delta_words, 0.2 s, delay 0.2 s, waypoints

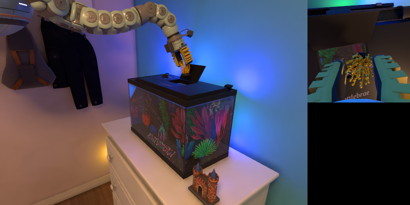R 136 91 820, 40 91 -6, 49 -28 -82, 38. Camera 482, -1 32 95, 100 2 0

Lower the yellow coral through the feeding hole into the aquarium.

R left 2 down 57 away 2 tipaway 0 close 4
